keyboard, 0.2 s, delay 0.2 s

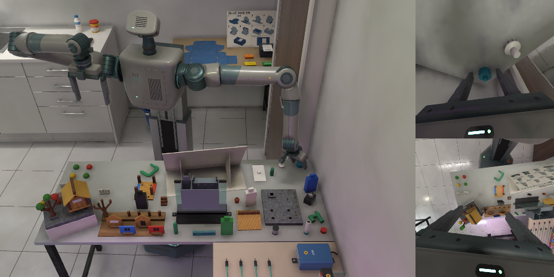R -517 907 1391, 0 100 0, 97 0 -26, 128. L 482 1470 1566, 36 87 35, -70 0 72, 68. Base. Camera 1491, -1 63 77, 100 2 0

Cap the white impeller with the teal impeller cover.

L> x40
